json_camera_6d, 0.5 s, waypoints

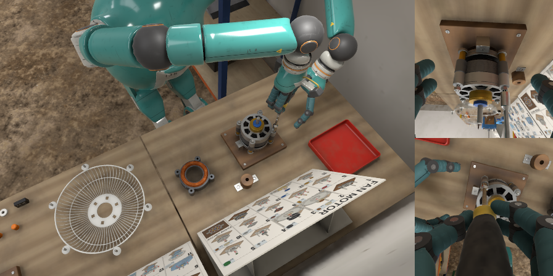R 200 -94 810, 3 47 88, -71 63 -31, 15, tips 0 -17 145, 12 15 145, -12 16 146. L 246 -90 951, -48 64 60, 48 77 -43, 105, tips 0 61 146, 12 -60 147, -12 -61 147. Base. Camera 930, -3 -47 -88
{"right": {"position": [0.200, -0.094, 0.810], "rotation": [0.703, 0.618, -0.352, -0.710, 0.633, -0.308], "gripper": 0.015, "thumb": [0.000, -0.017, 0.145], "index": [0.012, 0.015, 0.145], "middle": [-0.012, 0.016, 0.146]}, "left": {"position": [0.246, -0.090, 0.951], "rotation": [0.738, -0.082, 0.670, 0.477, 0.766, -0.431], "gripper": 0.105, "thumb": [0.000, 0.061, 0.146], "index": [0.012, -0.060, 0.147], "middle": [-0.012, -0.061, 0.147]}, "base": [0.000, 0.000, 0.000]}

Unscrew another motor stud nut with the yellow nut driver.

{"right": {"position": [0.199, -0.091, 0.817], "rotation": [0.705, 0.616, -0.352, -0.709, 0.634, -0.309], "gripper": 0.000, "thumb": [0.000, 0.005, 0.135], "index": [0.012, -0.004, 0.136], "middle": [-0.012, -0.003, 0.137]}, "left": {"position": [0.246, -0.090, 0.951], "rotation": [0.738, -0.082, 0.670, 0.477, 0.766, -0.431], "gripper": 0.105, "thumb": [0.000, 0.062, 0.146], "index": [0.012, -0.061, 0.147], "middle": [-0.012, -0.061, 0.147]}, "base": [0.000, 0.000, 0.000]}
